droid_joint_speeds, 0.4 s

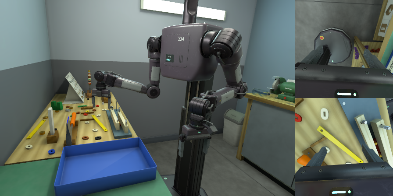R joints -5 2 30 111 15 -109 89, 360 -427 892, 0 1 -100, -73 69 1, 96. L joints -47 -3 2 135 8 -88 58, 222 240 850, 0 0 -100, 93 -36 0, 110. Torso joints 809. Base. Camera 784 611 1252, -60 -76 -26, -79 61 5

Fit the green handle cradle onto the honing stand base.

[0.49, 0.38, 0.27, -0.75, 0.11, 0.10, 0.05, 0.13, -0.01, 0.00, 0.00, 0.00, 0.00, 0.00, 0.00, 0.00, 0.000, 0.000, 0.000, 0.000]
